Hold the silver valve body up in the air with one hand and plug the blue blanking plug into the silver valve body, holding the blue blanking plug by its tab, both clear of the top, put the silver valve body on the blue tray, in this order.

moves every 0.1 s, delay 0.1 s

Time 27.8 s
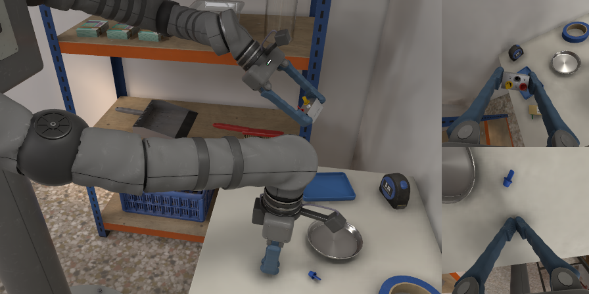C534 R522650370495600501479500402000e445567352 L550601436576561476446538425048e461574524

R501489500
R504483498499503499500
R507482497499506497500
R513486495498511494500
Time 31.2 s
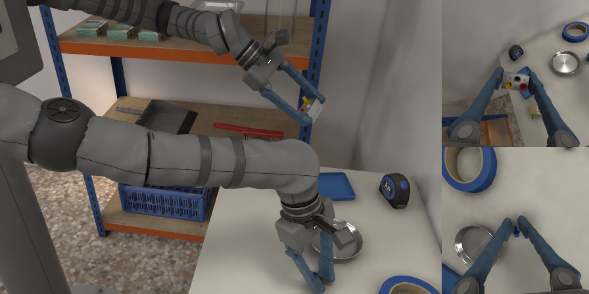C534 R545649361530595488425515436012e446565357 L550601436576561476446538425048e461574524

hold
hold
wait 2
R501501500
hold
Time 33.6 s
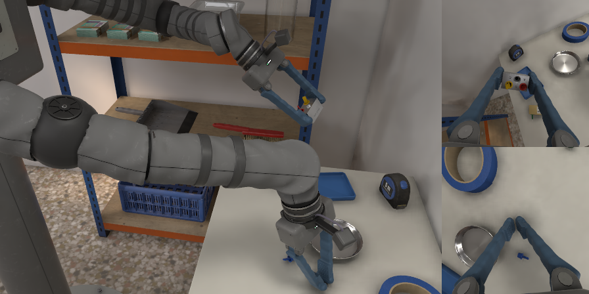C534 R545649361529595488425515435003e446565359 L550601436576561476446538425048e461574524

R497482502499493502500
R495487505498488504500
R493494506498483505500
R492499507497480505500
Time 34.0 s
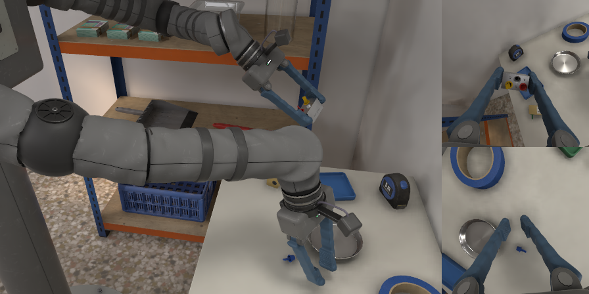C534 R544644362528595489432512428022e446563352 L550601436576561476446538425048e461574524

R491500507497479506500
R491500507497479506500
R491500509498478506500
R491501508498478505500
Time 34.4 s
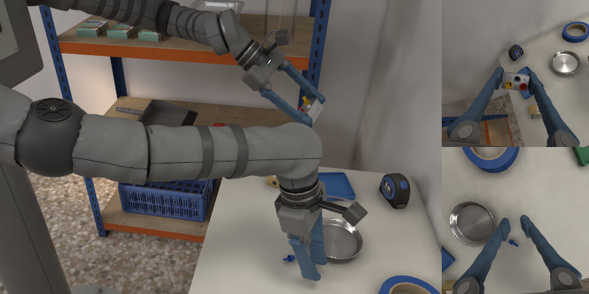C534 R541644364524597492452504412022e446562351 L550601436576561476446538425048e461574524

R491501508498478505500
R491501507498478505500
R491501508499478505500
R491501507499478505500
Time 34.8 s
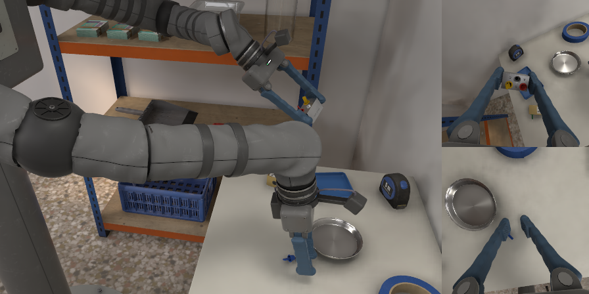C534 R538644367520598495477500403022e446562350 L550601436576561476446538425048e461574524

R491501508499479505500
R491500508499478504500
R491500508500478504500
R491501507500478504500
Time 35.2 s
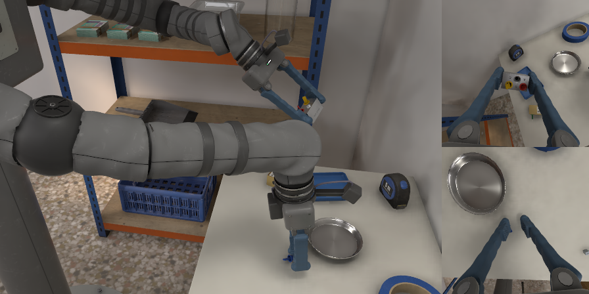C534 R535644370515599499504498400022e447561350 L550601436576561476446538425048e461574524

R491501507500478504500
R491501508500479503500
R492500507500480503500
R494500505500485502500
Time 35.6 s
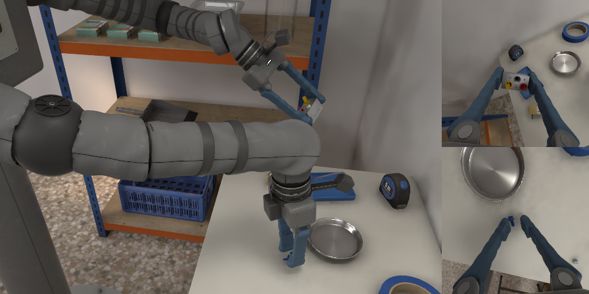C534 R532644373511599502531499405022e447561350 L550601436576561476446538425048e461574524

R496500504501489502500
hold
hold
hold
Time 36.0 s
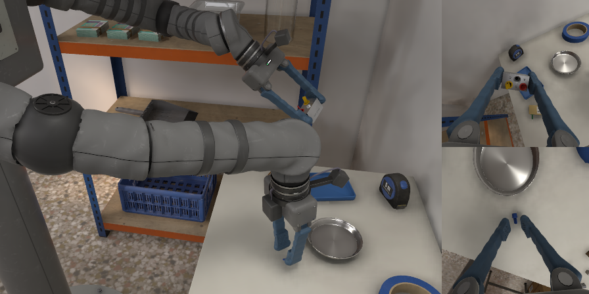C534 R531645374508600504542500409022e447561350 L550601436576561476446538425048e461574524

hold
R499502500
R498504501
R498509501
R499512500
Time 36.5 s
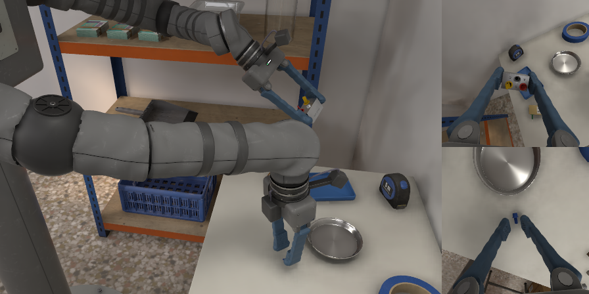C534 R530645374508600504542500409022e447561350 L550601436576561476446538425048e461574524

R500513500
R500510501499500500500
R500506501
R499502501
